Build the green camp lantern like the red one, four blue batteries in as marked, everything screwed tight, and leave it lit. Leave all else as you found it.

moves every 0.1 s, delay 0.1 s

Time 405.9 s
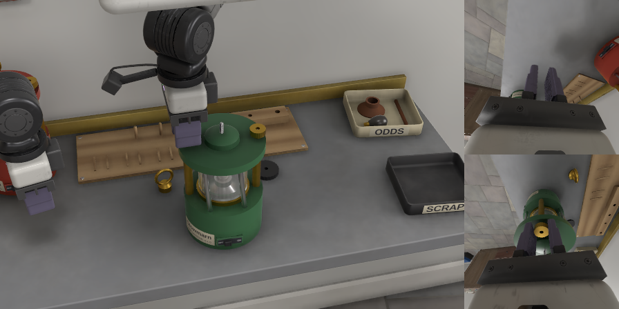C540 R480647436500600500478500598024e522562494 L424665418500600501459499591016e364571388

hold
hold
hold
R500500499500504500500e508509499
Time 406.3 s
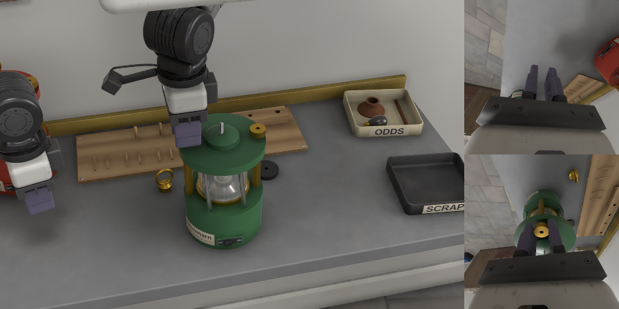C540 R480647436500600500478500598024e522562494 L424665418500600501459499591016e364571388

R500500499500524500500e528528496
R500500499500546500500
R500500500500557500500
R500500500500560500500e531534485
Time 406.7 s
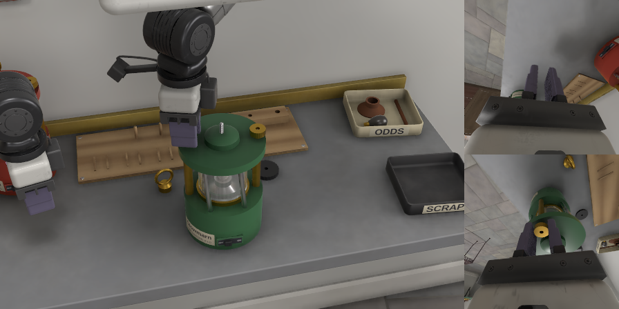C540 R480647435500600500532500595024e534574491 L424664418500600501459499591016e364571388

R500500500500560500500
R500500500500559500500
R500500500499560500500
R500500500500559500500
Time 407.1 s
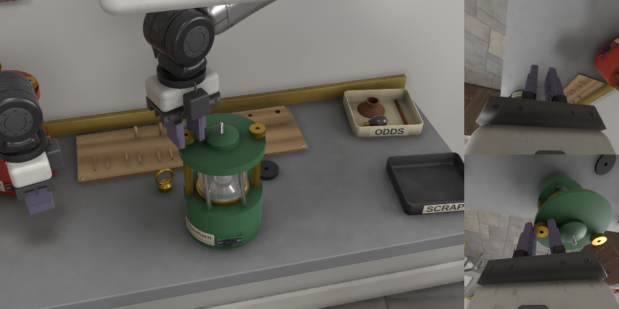C540 R480647435500600500593500535024e545588482 L424664418500600501459499591016e364571388

R500500500500558500500
R500500500500557500500e517521476
R500500500500557500500
R500500500500558500500
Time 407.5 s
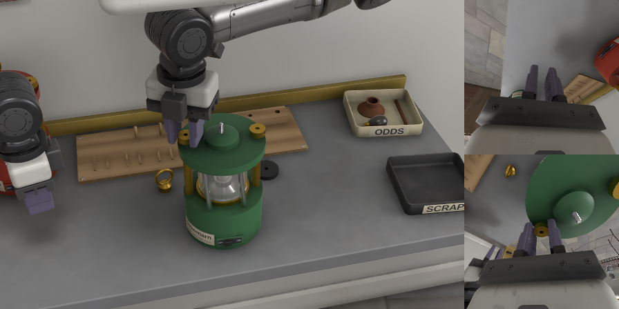C540 R480647435500600500589500454024e553597471 L424664418500600501459499591016e364571388

R500500500500559500500
R500500500500560500500
R500500500500559500500
R500500500500559500500
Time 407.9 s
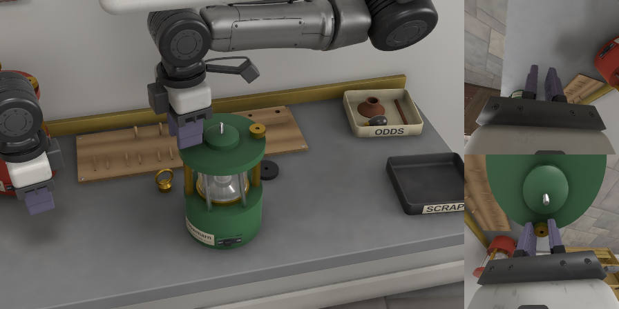C540 R479647436500600500521500402024e559607455 L424665418500600501459499591016e364571388

R500500500500559500500
R500500500500559500500
R500500500500559500500e502511456
R500500500500559500500
